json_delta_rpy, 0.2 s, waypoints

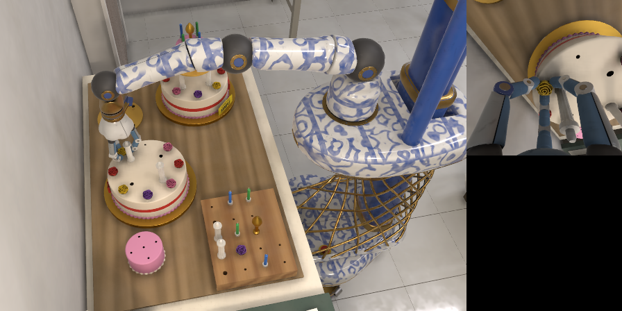R 720 -15 115, 3 2 -100, -56 83 0, 20, tips 0 -17 146, 16 10 145, -15 10 146. Base. Camera 581 898 1217, -12 -60 -79, -98 19 0

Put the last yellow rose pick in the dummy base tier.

{"arm": {"position": {"x": 1.6, "y": -2.8, "z": -8.7}, "rotation": {"roll": -0.3, "pitch": 0.0, "yaw": 0.0}, "grip": 0.04, "thumb": {"thumb_x": 0.0, "thumb_y": 12.0, "thumb_z": -5.9}, "index": {"index_x": -15.1, "index_y": -9.7, "index_z": -7.8}, "middle": {"middle_x": 16.3, "middle_y": -10.3, "middle_z": -8.7}}, "base": {"forward": 0.2, "left": 0.0, "turn_left": 0.0}}
